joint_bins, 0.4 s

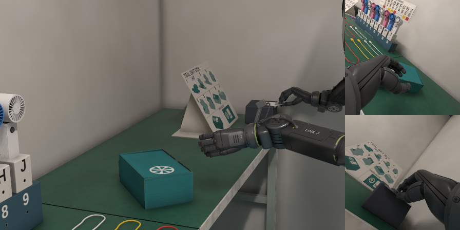R joints -17 46 18 36 -1 65 48, 328 -648 883, 83 -5 -56, 55 -4 83, 0, tips 13 35 104, 20 44 106, 3 45 105, -10 43 102, -23 41 91. L joints -13 33 -30 120 -47 -39 150, 458 147 954, 72 -62 -31, -66 -75 0, 26, tips 13 -20 104, 18 -59 105, 4 -58 105, -11 -59 102, -23 -61 91. Torso joints 828. Base. Camera 166 1533 1369, 26 -93 -24, -96 -27 -1

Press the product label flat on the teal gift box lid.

93 130 148 173 138 105 132 0 128 128 128 128 126 128 128 128 128 128 127 127 128 128 128 128 128 128 128 128 128 128 83 128 128 128 128 128 128 128 128 128 128 128 128 128 128 128 128 128 128 128
